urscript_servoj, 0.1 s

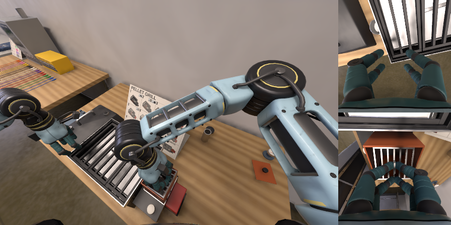R joints 104 -1 -100 113 -70 88 -42, 238 24 229, -10 -27 -96, 88 -48 4, 0, tips 19 -7 130, 19 7 131, -19 5 130, -19 -5 130. L joints 103 96 -100 125 -89 93 -107, 352 391 240, 0 0 -100, -72 -70 0, 44, tips 19 30 131, 19 -30 131, -19 -30 131, -19 30 131. Torso joints 722. Base. Head 0 47. Camera 132 3 662, 68 0 -73, 0 -100 0
servoj([1.8199, -0.0136, -1.7466, 1.9666, -1.2164, 1.5353, -0.7260]) # right
rq_move(255) # right
set_thumb([0.019, -0.007, 0.130]) # right
set_index([0.019, 0.007, 0.131]) # right
set_middle([-0.019, 0.005, 0.130]) # right
set_ring([-0.019, -0.005, 0.130]) # right
servoj([1.7906, 1.6763, -1.7416, 2.1812, -1.5618, 1.6197, -1.8645]) # left
rq_move(154) # left
set_thumb([0.019, 0.030, 0.131]) # left
set_index([0.019, -0.030, 0.131]) # left
set_middle([-0.019, -0.030, 0.131]) # left
set_ring([-0.019, 0.030, 0.131]) # left
set_torso([0.722])
set_base([0.000, 0.000, 0.0000])
set_head([0.0009, 0.8198])

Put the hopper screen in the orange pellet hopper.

servoj([1.8093, -0.0177, -1.7625, 1.9668, -1.2334, 1.5222, -0.7238]) # right
set_thumb([0.019, 0.009, 0.123]) # right
set_index([0.019, -0.016, 0.118]) # right
set_middle([-0.019, -0.015, 0.118]) # right
set_ring([-0.019, 0.015, 0.118]) # right
rq_move(153) # left
set_base([0.000, 0.000, -0.0001])
